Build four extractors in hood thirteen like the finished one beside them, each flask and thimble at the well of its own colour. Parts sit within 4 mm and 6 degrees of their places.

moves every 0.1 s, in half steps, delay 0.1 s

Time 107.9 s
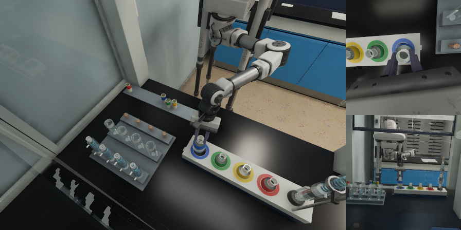C554 R523674340487594470408500539029e604617410

R504502496
hold
hold
R500510500
R498522500
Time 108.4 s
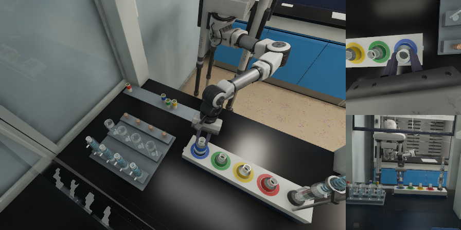C554 R524675339487594470408500538029e604618410

R498536500
R498540502
R500540502
R502536500
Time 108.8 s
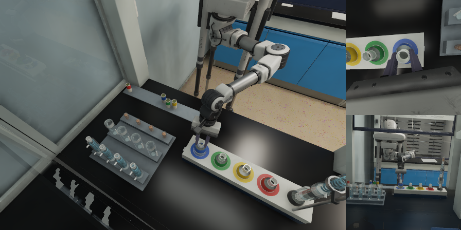C554 R523682339487594470408500538029e604621410

R500530500
R500522500
hold
R500502500
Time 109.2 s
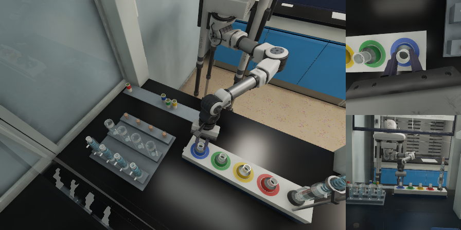C554 R523687339487594470408500538029e604623409

hold
hold
R500502500500500500523
hold
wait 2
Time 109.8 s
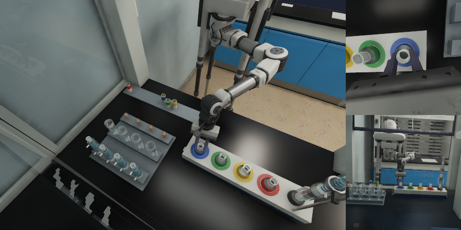C554 R523688339487594469408500539044e604623409

hold
hold
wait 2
R500488500
R500476502
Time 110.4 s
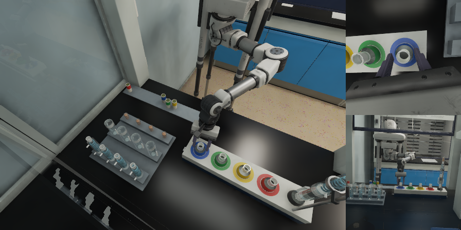C554 R523687339487594470408500539052e604623409

R496458502
R488450502496500500500
R460450505490504504500
R432460510482506508510
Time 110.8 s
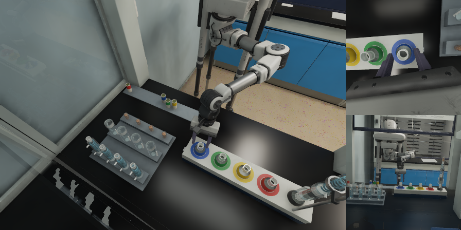C554 R518677340485593465408500540052e603619410

R408472516478508509500
R395482519474510511500
R391490519474510513500
R393496519474510513500
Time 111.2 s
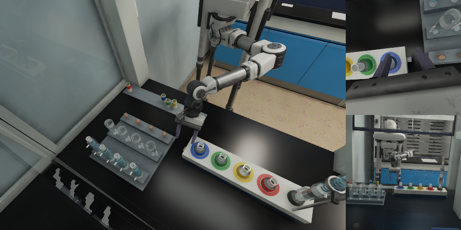C554 R497673344475583451411500545062e597617407

R393502521476510513500
R395504521478510513500
R402506515484508512500
R416510510488504508500
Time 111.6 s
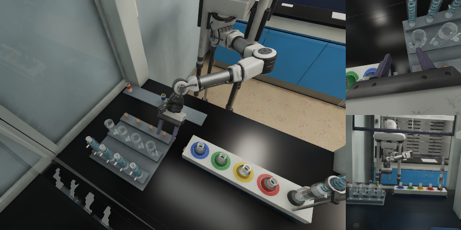C554 R477674348465573442414500551062e586620403

R440512504492502504500
R464510501
R484504498
hold
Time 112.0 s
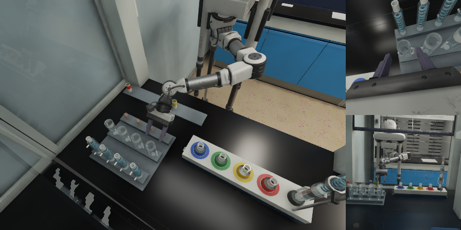C554 R470676348464571440414500551062e579623401

hold
hold
R498506496
R494514490
R489524480
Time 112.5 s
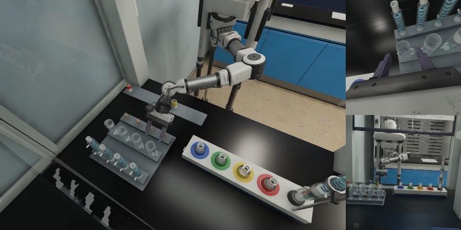C554 R469677347464571440414500551062e578624400

R487532472
R485534472
R485530476
R489522480
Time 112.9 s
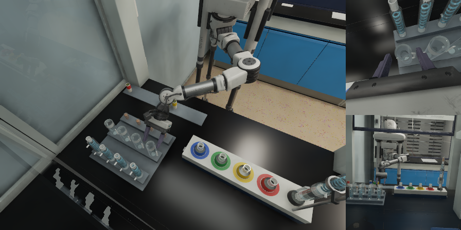C554 R466684341464572440414500551062e574628399

R492516486
R496508492
R498504498
hold
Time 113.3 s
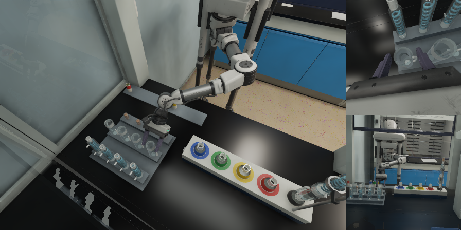C554 R465686340464571440414500551062e572630399

R500500502500500500476
hold
hold
hold
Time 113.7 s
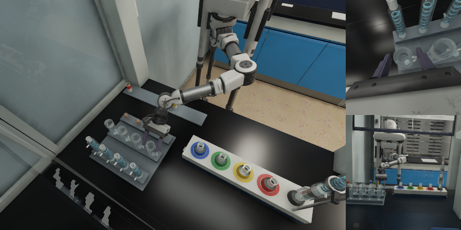C554 R465686340464571440414500551052e572630399

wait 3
R500500500500500500494
hold
hold
R500486500
R500470500
